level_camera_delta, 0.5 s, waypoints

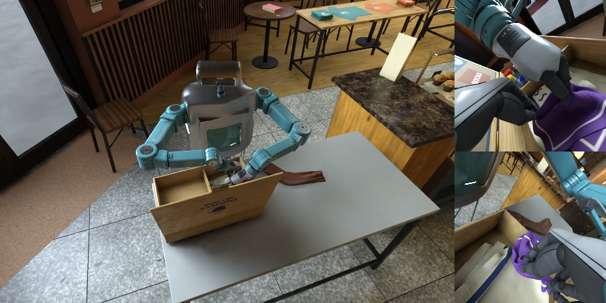R 12 1061 884, 0 100 0, 95 0 32, 0, tips 15 38 125, 20 51 126, 5 51 126. L 38 1061 811, 0 100 0, 95 0 32, 0, tips 11 -42 124, 21 -48 125, 4 -49 125. Base. Camera 1162, -1 70 71, 100 2 0

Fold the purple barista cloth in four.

R465533489500500500500t503527489i499482492m500491495 L466533488500500500500t507476490i499515493m501507496 B500500500
